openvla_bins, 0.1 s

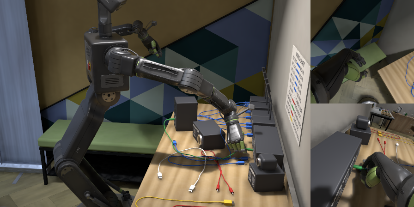R 406 222 1612, 40 89 20, -25 32 -91, 0, tips 16 43 104, 19 52 107, 6 44 65, -10 41 60, -22 40 54. L 22 -303 2256, 42 91 -4, -33 11 -94, 20, tips 15 -29 124, 23 -64 125, 6 -64 125, -10 -40 66, -21 -39 59. Base. Camera 794, 0 -94 -35

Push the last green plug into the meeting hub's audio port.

128 127 128 128 128 128 13 128 126 129 128 129 128 128 128 128 128 128 128 128 128 129 128 128 128 128 128 128 53 128 128 128 128 128 128 128 128 128 128 128 128 128 128 128 128 128 128
